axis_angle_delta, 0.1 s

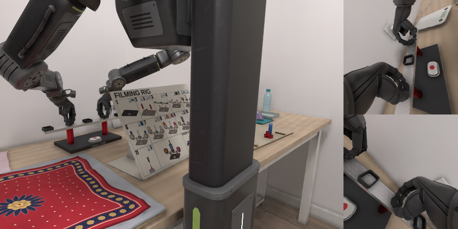R 593 -99 110, -2 1 -100, 100 4 -2, 20, tips 8 22 104, 21 55 105, 6 55 105, -8 34 50, -18 34 45. L 585 73 112, -1 2 -100, -67 74 2, 21, tips 14 -23 104, 20 -56 106, 5 -57 105, -8 -33 49, -18 -34 44. Base. Camera -362 472 356, 66 -72 -22, -74 -67 1

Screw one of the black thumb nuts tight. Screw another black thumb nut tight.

right position: 0.0 0.1 0.1; rotation: -0.01 -0.02 -1.00 30.5; gripper: 0.3; thumb: 0.7 0.5 -0.1; index: -0.1 -0.2 0.0; middle: 0.0 -0.3 -0.1; ring: 0.0 0.0 -0.1; little: 0.0 0.0 -0.1
left position: 0.0 0.0 0.1; rotation: -0.03 0.00 -1.00 30.1; gripper: 0.7; thumb: -0.2 -0.4 -0.1; index: 0.0 0.4 -0.1; middle: 0.0 0.4 -0.1; ring: 0.0 0.0 -0.1; little: 0.0 0.0 0.0
base: 0.0 0.0 0.0
